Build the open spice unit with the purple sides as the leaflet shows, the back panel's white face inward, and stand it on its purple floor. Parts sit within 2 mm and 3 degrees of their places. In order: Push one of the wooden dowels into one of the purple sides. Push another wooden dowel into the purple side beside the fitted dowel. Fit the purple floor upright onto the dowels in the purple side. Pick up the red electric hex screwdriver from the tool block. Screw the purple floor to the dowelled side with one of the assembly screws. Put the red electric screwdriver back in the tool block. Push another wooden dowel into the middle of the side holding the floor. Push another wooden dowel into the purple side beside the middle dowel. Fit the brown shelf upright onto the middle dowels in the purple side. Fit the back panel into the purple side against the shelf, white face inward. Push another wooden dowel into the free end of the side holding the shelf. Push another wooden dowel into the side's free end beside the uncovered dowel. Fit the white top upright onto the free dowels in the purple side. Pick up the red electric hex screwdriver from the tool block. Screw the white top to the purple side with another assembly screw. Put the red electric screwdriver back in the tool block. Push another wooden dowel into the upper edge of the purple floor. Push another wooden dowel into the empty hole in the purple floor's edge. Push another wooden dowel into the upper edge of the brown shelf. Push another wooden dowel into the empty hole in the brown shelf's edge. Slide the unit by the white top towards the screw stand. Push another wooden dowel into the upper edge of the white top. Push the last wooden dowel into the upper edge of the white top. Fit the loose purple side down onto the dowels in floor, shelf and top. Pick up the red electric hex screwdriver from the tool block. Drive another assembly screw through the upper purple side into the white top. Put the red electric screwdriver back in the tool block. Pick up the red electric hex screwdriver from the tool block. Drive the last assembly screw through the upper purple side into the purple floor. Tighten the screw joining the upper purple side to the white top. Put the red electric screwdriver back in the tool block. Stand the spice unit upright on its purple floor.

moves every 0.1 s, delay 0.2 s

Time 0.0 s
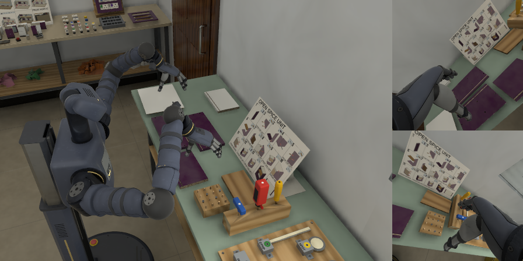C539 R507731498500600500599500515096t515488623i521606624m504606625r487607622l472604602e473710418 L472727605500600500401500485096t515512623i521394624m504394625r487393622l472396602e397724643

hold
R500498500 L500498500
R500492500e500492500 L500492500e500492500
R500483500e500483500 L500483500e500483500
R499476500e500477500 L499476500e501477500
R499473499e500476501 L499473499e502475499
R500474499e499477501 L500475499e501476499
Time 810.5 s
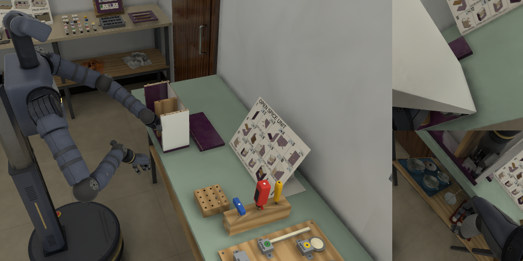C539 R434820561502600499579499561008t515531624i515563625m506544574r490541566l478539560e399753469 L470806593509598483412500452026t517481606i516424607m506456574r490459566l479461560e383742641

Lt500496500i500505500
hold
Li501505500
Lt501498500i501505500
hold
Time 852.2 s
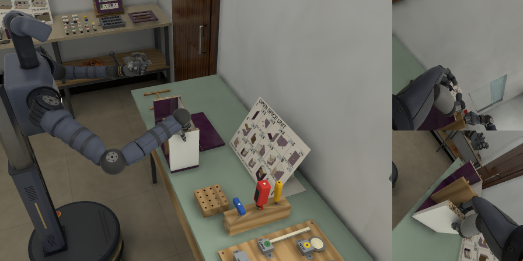C539 R487759552525597508468500595009t515536624i523560625m506560625r490543556l478542551e426725478 L429730661548467419415504448011t518471606i518434608m506457574r491460566l478460559e306753685

R511498477500499500500
R511498477500499500500
R511498478499499499500
R511498478499498499500
R510498480
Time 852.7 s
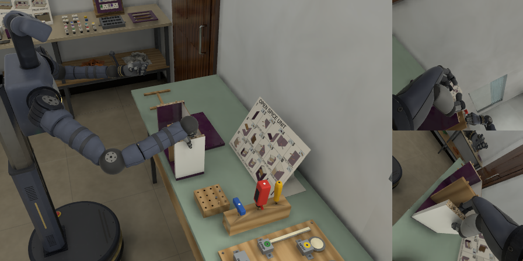C539 R494759540524597509466500594009t515536624i523560625m506560625r490543556l478542551e426724477 L429730661548467419415504448011t518471606i518434608m506457574r491460566l478460559e306752685

R509498482500499500500
R507498486
R505498489
R504497492
R503497494
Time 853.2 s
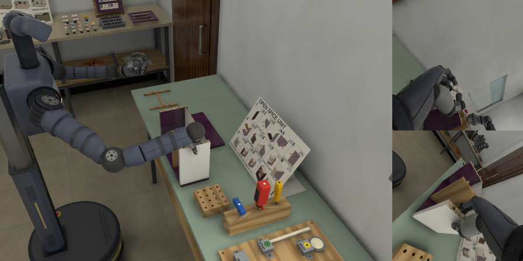C539 R499759531524597509464500593009t515536624i523560625m506560625r490543556l478542551e427722478 L429730661548467419415504448011t518471606i518434608m506457574r491460566l478460559e306753685

R501498497500499500500
hold
hold
Rt504537481i497481492m499480489
Rt501514496i499493498m500493497
Rt500499500i500501500m499501500
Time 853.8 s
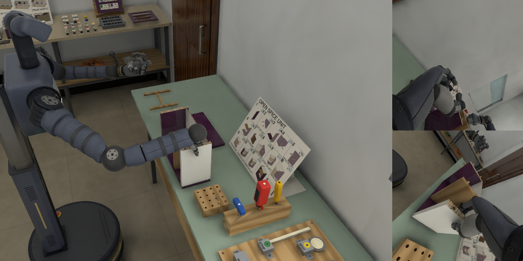C539 R500759529524597510463500593009t515536624i523560625m506560625r490543556l478542551e428722479 L429730661548467419415504448011t518471606i518434608m506457574r491460566l478460559e306753685

Rt500498500i500502500m498502500
Rt500498499i500503500m499503500
Rt500497500i500504500m500504500
Rt500487500i500512500m500512500r500500503l500499504
Rt500489500i500509500m501509500r500499504l500499503
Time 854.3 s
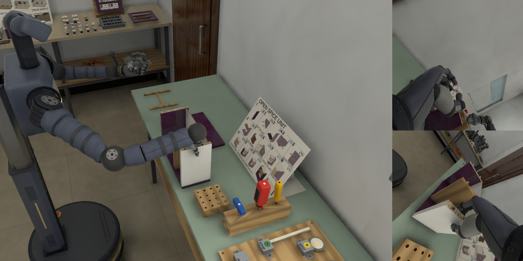C539 R500758529524597510463500593015t515532624i523562625m506562625r490543556l478542551e428722479 L428730661548467419415504448011t518471606i518434608m506457574r491460566l478460559e306752685

Rt500492500r500498507l501498506
Rr500499504l501499503
R499498500r500501504l500500503
R497487499r500500502l500500502
R494475497r500500502l501499502
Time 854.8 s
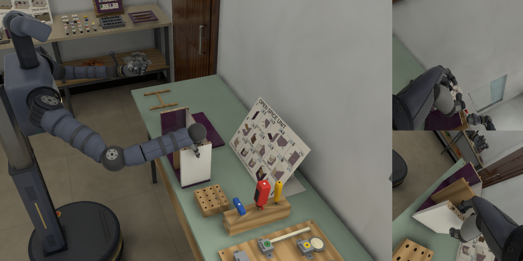C539 R500758529524597509463500593036t515521624i523572625m506572625r490541562l478539556e428722479 L428730661548467419415504448011t518471606i518434608m506457574r491460566l478460559e306753685

R493469497l501499502e498486491
R493467498r500499501e499486493
R494465498r500499501
R497466499r500499501
R499478500
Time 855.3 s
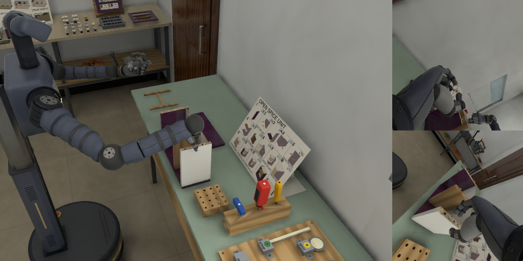C539 R498748528524597509463500593036t515521624i523573625m506572625r490541565l479539559e427717476 L428730661548467419415504448011t518471606i518434608m506457574r491460566l478460559e306753685

R499492500
hold
hold
hold
hold
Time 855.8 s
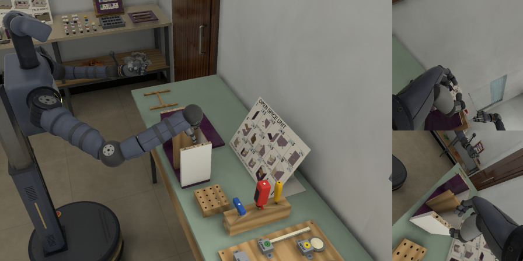C539 R496736528524597509463500593036t515521624i523573625m506572625r490540566l479539559e428714476 L428730661548467419415504448011t518471606i518434608m506457574r491460566l478460559e306753685

B501500499
B509500493
B523500481
B539499467
R507504500 L508503500 B550498457
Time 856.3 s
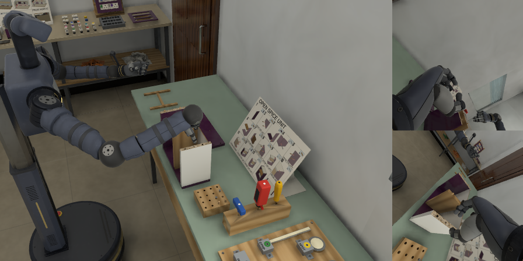C539 R497736526525596509464500593036t515521624i523573625m506572625r490540566l479539559e429714476 L431730660547467418414505449011t518471606i518434608m506457574r491460566l478460559e308753686

B555498454
L503501499500501500500 B553498457
B545498463
B532499473
R495497500 B516499487
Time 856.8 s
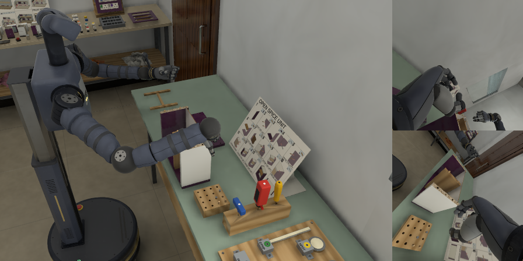C539 R517737508525597505479500598036t515521624i523573625m506572625r490540566l479539559e439714469 L472731650533467412407504464011t518471606i518434608m506457574r491460566l478460559e350753694

R496497502 L495498501
hold
hold
hold
hold
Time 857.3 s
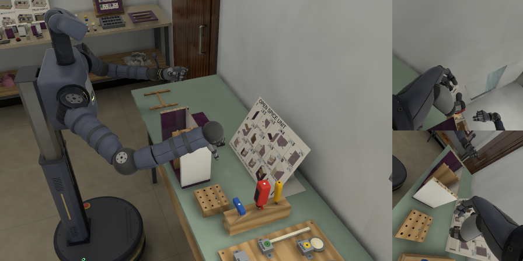C539 R518736503526597504482500598036t515521624i523573625m506572625r490540566l479539559e442714467 L479730647530467411406505467011t518471606i518434608m506457574r491460566l478460559e365752696

hold
R499500500
hold
hold
B500500500
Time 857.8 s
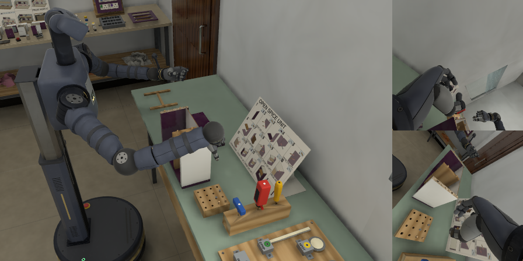C539 R519737503525597504482500598036t515521624i523573625m506572625r490540566l479539559e442714467 L480730647530467410406505467011t518471606i518434608m506457574r491460566l478460559e365752696

Rt500499501i500503501m500498499
Rt500490502i499512502m499487492
Rt500479501i495523501m498478476
Rt500472499i493527498m499474460
Rt500476497i494521496m502485461
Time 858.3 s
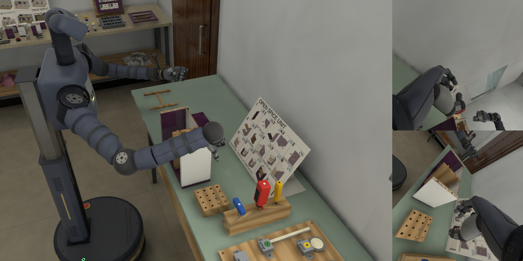C539 R519737503525597504482500598039t515518625i523577627m506569623r490540566l479539559e442714467 L480730647530467410406504467011t518471606i518434608m506457574r491460566l478460559e365752696

Ri496511497m501494478
Rm500498492
Rm500500495
Rt500501500i499495501
R500505499500502500500t500509502i500485502
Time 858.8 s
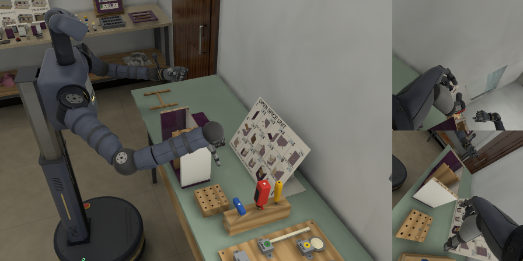C539 R519737503525597504482500598071t515488623i515606624m506543578r490540566l479539559e442714467 L480730647530467410406505467011t518471606i518434608m506457574r491460566l478460559e365752696

R502513497500506500500t500514501i500483501
R502519495500508501500t500515501i500487501
R502520494500509501500t500511500i500489500
R502519495500509500500t500511500i500488500
R502518496500508500500t500512500i500490500
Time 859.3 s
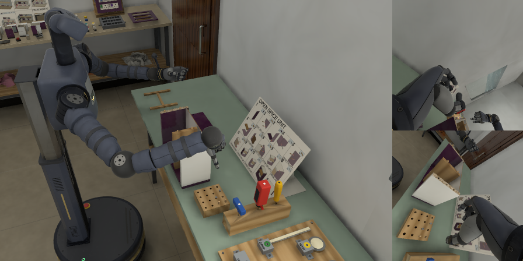C539 R520742502525597502491500600047t515503625i515587626m506544574r490540566l479539559e440716465 L480730647530467410406505467011t518471606i518434608m506457574r491460566l478460559e365752696

R502518496501508501500t500511500i500488500
R503519495501508501500t500510500i500488500
R503520495500509500500t500509500i500488500
R502519496500509500500t500509500i500493500
R502518496500508500500t500510500i500496500
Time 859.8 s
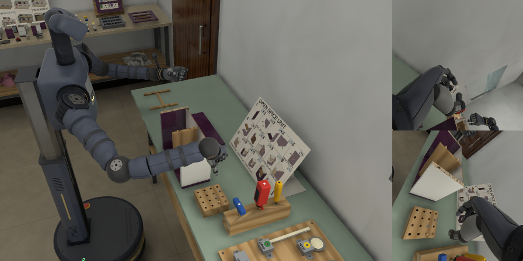C539 R521752500524597499505499600025t515517625i515571626m506544574r490540566l479539559e436719463 L480730647530467411406505467011t518471606i518434608m506457574r491460566l478460559e365752696

R502519495500508500500t501508498i502489497m500500499
R502519495500508501500t500501500i500499500m500499500
R503519496500508501500t500506499i500495499m500499500
R503519496500508500500t501518494i502486494m500500498r500501498l500501498
R502519496500509500500t500502500i500503500m500501500r500500501l500501500
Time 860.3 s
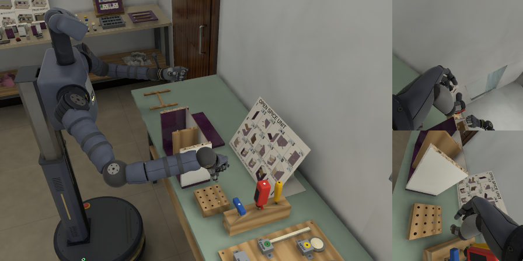C539 R522763497522597495522500597008t515529624i516560625m506543574r490540566l479539559e433723461 L480730647530467410406505467011t518471606i518434608m506457574r491460566l478460559e365752696

R502518495500509501500i499508502r500500501l500500501
R502519495500508501500e497503499
R502519496500508500500t500496501e497502498
R502519495500508500500m500499500
R502519496500508500500
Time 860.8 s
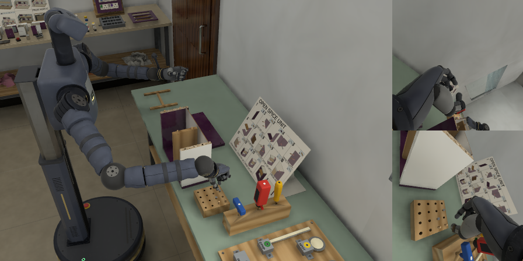C539 R523773494520598492537500593007t515531624i516563625m506544574r490540566l479539560e431725460 L480730647530467410406505467011t518471606i518434608m506457574r491460566l478460559e365752696

R503518496500508500500
R502517497500506500500
R501515498500504500500
R501514499500502500500
R500515499500502500500
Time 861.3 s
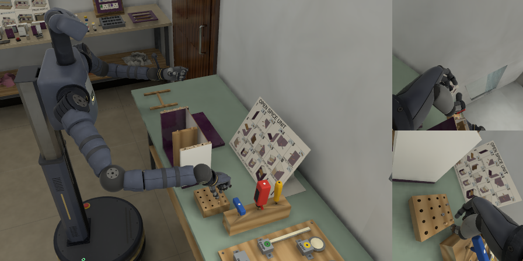C539 R525783492519598490549500587007t515531624i515563626m506543574r490540566l479539560e430728461 L480730647530467410406505467011t518471606i518434608m506457574r491460566l478460559e365752696

R500510499
R500504500
hold
hold
R501506500500500501500
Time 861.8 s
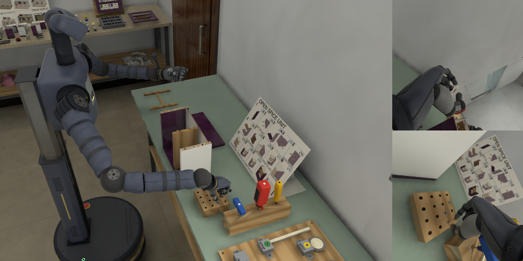C539 R525788492518598489551500586007t515531624i515563626m506543574r490540566l479539560e429730462 L480730647530467410406505467011t518471606i518434608m506457574r491460566l478460559e365752696

R503512499
R502514500
R501512500
R500507500
hold
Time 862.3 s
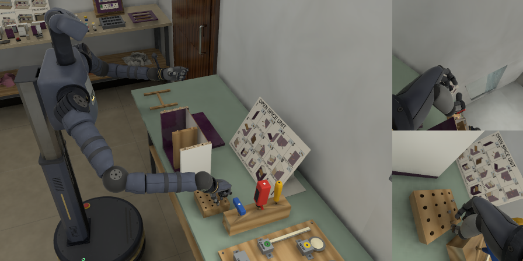C539 R526793492517598489551500586007t515531624i515563626m506543574r490540566l479539560e431732463 L480730647530467411406504467011t518471606i518434608m506457574r491460566l478460559e365752696

hold
Rt500504500i500496500
Ri500495500
Rt500504500i501494500
Rt500504500i501494500
Ri501494500
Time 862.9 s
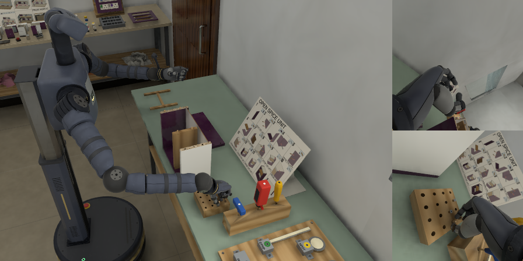C539 R526794492517598489551500586004t515533624i515561626m506543574r490540566l479539560e431733464 L480730647530467411406505467011t518471606i518434608m506457574r491460566l478460559e365752696

Rt500504500i501493499
Rt500501500i501497499l500500499
Ri500498499m500500499r500500499
Rt500501499r500500498
R500495500
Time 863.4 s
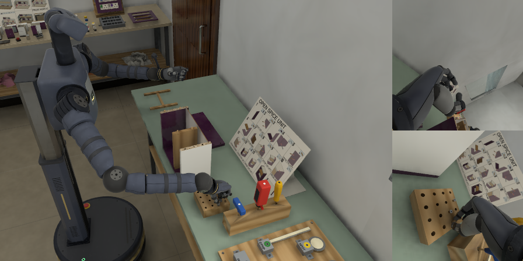C539 R526794492517598489551500586000t515536625i516555626m506543574r490540566l479539560e431733464 L479730647530467411406505467011t518471606i518434608m506457574r491460566l478460559e365752696

R500487500m500500499l501500499
R500476500
R499469501
R496463509
R493459517
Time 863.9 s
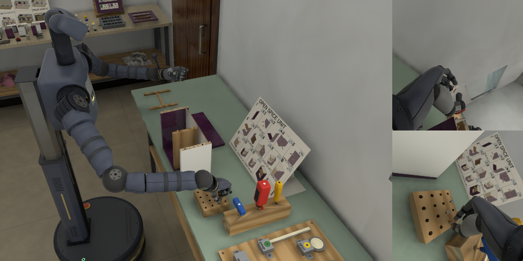C539 R526789491517598489551500586000t515535624i516555626m506543573r490540564l479539558e430731463 L480730647530467410406504467011t518471606i518434608m506457574r491460566l478460559e365752696

R490458524e498482491
R489457527
R489458527
R489458527
R489458527
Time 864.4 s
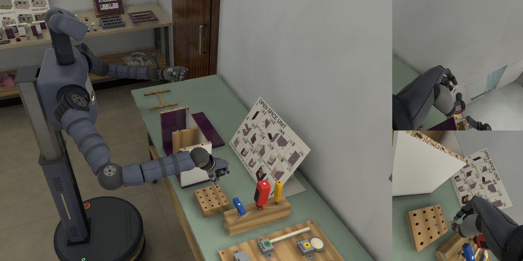C539 R522767501518598489551500586000t515535624i516555626m506543572r490540564l479539558e429723458 L480730647530467410406505467011t518471606i518434608m506457574r491460566l478460559e365752696

R488459527
R488460529
R487463531
R485473537
R483485540
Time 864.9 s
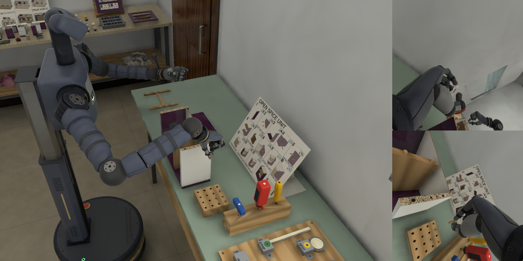C539 R515745516518598489551500586000t515535624i516555626m506543572r490540564l479539558e432718459 L480730647530467411406505467011t518471606i518434608m506457574r491460566l478460559e365752696

R487502531
R492514518
R497513507
hold
hold
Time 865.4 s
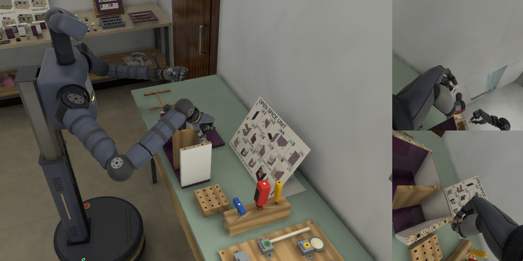C539 R508740532517598489552501586000t515535624i516555626m506543572r490540564l479539558e437718463 L480730647530467411406504467011t518471606i518434608m506457574r491460566l478460559e365752696

hold
hold
R500500500
hold
hold
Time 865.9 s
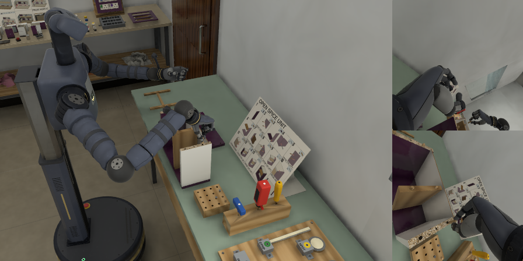C539 R508741533517598489551500586000t515535624i516555626m506543572r490540564l479539558e437719463 L480730647530467410406505467011t518471606i518434608m506457574r491460566l478460559e365752696

hold
R499503499504500498500
R498506498508501497500
R498508498506501498500t501502499
R499508499502500499500m500500499r500500499
hold
R500501501
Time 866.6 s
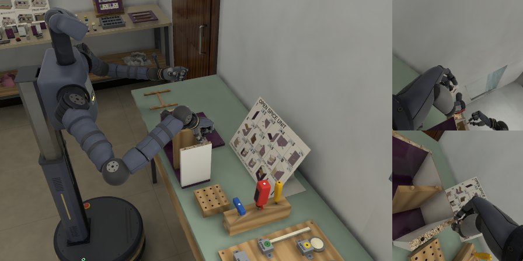C539 R508743532520598496552493585000t515535624i516555626m506543572r490540564l479539558e433720460 L479730647530467410406505467011t518471606i518434608m506457574r491460566l478460559e365752696

R500494500t500501500
R500489500e501495499
R500491500t500502500e501494499
Ri500498499
hold
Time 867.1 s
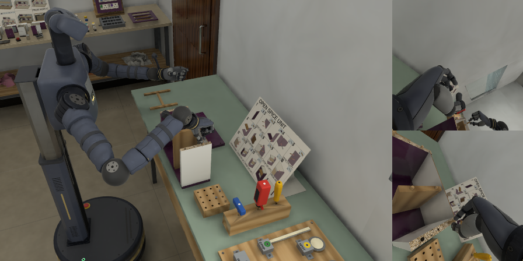C539 R508742532520598497552492585000t516536624i516555626m506543572r490540564l479539558e433719460 L480730647530467410406505467011t518471606i518434608m506457574r491460566l478460559e365752696

R500500500t499501501i500497500m500500503r500500502l500500502
Rt499503501
Rl500500501
Rt500497500i499507500
Rt500491499i498514499
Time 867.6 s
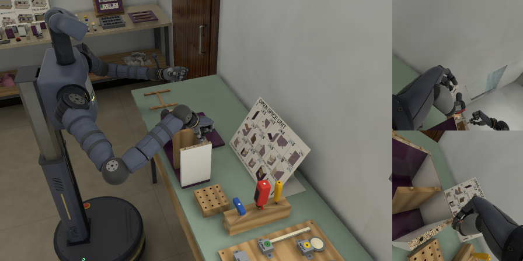C539 R508741532520598496552492585000t515538625i516552626m506543574r490540565l479539560e433718460 L480730647530467411406505467011t518471606i518434608m506457574r491460566l478460559e365752696

Rt500490499i498515498
Rt500494500i499507500
Ri500501501
Rt500501500i500498501
R499499499
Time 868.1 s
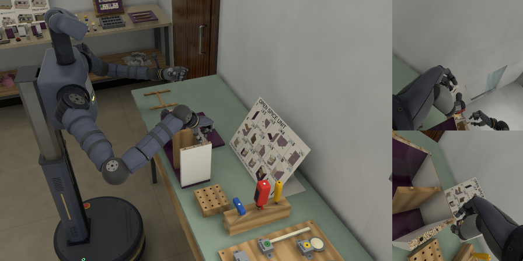C539 R508742532520598496552492585010t515530624i515565624m506543575r490540566l479539559e433718460 L480730647530467411406504467011t518471606i518434608m506457574r491460566l478460559e365752696

R497497495
R494496491
R494501491
R496506493
R498510497
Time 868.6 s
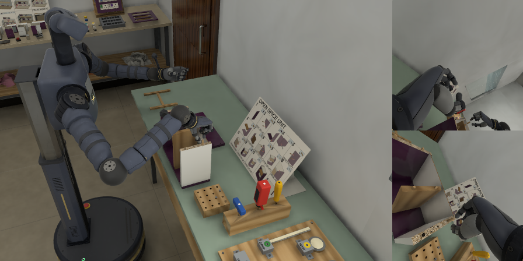C539 R506740530520598496552492585008t515530624i515564625m506543574r490540566l479539559e431717458 L480730647530467411406505467011t518471606i518434608m506457574r491460566l478460559e365752696

R499512499500500501500
R499514500i500499500
R498516499499500502500
R497517499499500503500i500499500
R496517499498500504500i500498500
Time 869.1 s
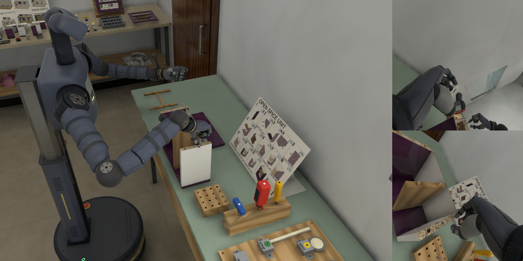C539 R505745529520598497552492585008t515530624i515564625m506543574r490540566l479539559e429718456 L479730647530467411406505467011t518471606i518434608m506457574r491460566l478460559e365752696

R496516499
Ri500496499
Ri501495499
hold
R497516499
R497516499i501494499
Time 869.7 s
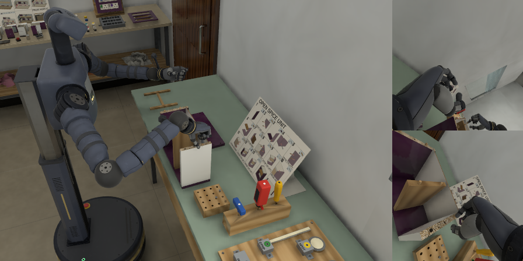C539 R505746529520598497552492585009t515530624i515566625m506543575r490540566l479539559e428718456 L479730647530467411406505467011t518471606i518434608m506457574r491460566l478460559e365752696

R498513499
R500499500499499502500
R503484498499499500500i501493500
R510482490
R515491481i500500501
R520509473498500500500i499503500
